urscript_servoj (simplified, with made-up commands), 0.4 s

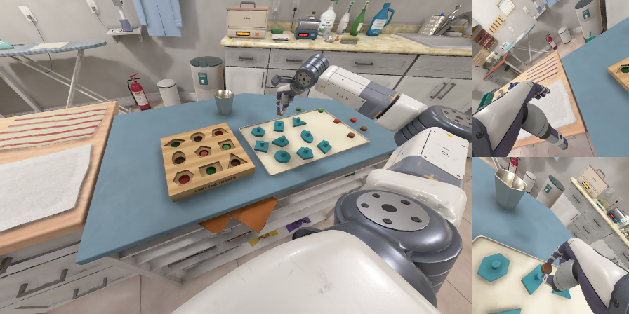R joints 65 85 -56 99 -113 68 -142, 534 -536 1031, 2 -1 -100, 93 -37 2, 10, tips 15 30 124, 15 66 125, 6 45 62, -10 42 56, -22 41 51. L joints 131 51 -94 104 -88 88 -127, 524 218 1254, 0 0 -100, -100 0 0, 96, tips 15 12 123, 21 -106 124, 4 -106 125, -13 -107 122, -28 -104 102. Torso joints 682. Base. Camera 117 -43 1394, 58 -37 -73, -53 -84 0
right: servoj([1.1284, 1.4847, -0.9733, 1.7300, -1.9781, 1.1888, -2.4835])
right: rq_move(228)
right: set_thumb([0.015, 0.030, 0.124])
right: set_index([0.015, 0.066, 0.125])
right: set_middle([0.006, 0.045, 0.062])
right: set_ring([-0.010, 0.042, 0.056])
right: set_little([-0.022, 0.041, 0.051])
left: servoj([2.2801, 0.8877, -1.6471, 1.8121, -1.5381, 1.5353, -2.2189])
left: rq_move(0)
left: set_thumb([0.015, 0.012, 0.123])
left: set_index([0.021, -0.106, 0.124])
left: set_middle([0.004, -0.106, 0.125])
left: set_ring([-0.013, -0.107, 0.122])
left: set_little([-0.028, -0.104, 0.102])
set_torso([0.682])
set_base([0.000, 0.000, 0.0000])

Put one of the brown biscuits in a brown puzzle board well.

right: servoj([1.2374, 1.3247, -1.0532, 1.8609, -2.0828, 1.3167, -2.3010])
right: rq_move(255)
right: set_thumb([0.016, 0.039, 0.122])
right: set_index([0.016, 0.057, 0.123])
right: set_middle([0.006, 0.044, 0.063])
right: set_little([-0.021, 0.041, 0.051])
left: servoj([2.2808, 0.8875, -1.6464, 1.8104, -1.5371, 1.5361, -2.2197])
set_torso([0.681])
set_base([0.000, 0.000, -0.0004])
